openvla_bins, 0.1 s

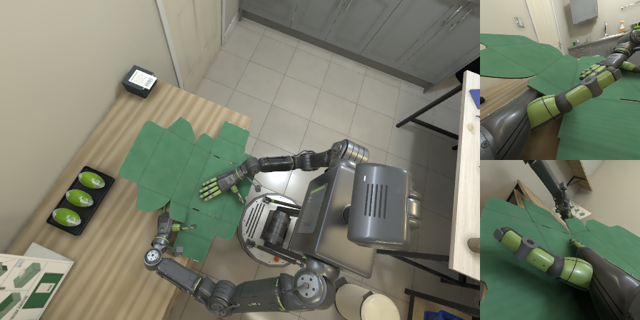R -105 155 1088, -49 44 76, -72 28 -63, 96, tips 123 14 36, 27 148 91, 6 160 94, -17 152 88, -39 127 79. L -265 248 1002, 31 -8 95, 15 99 4, 96, tips 123 -19 41, 24 -142 99, 4 -153 102, -18 -147 95, -39 -125 83. Base. Camera 1885, 9 -32 -94

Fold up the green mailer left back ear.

128 128 129 128 129 127 255 128 128 128 128 129 127 127 128 127 127 127 129 128 128 128 136 131 122 127 131 137 255 128 128 128 130 127 127 128 128 128 128 128 128 128 128 128 128 128 128
